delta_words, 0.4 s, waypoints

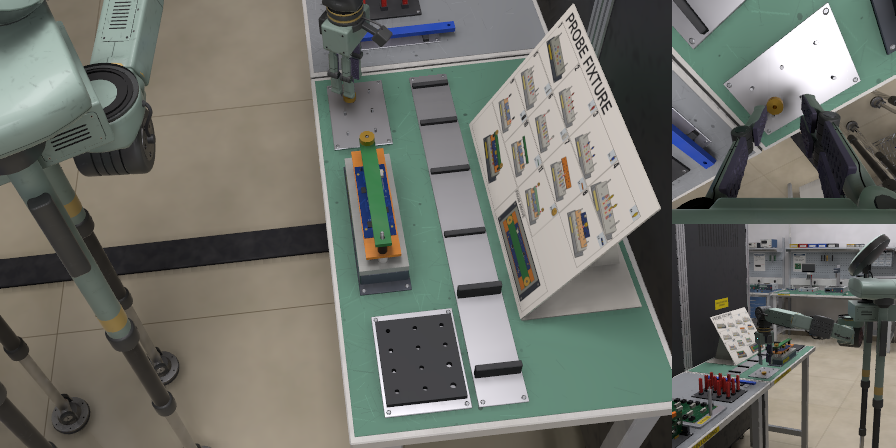R -37 1041 1097, 0 100 -1, -48 -1 -88, 38. Camera 1918, -5 81 59, 100 6 0

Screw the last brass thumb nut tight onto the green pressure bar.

R left 3 down 16 away 17 ccw 8
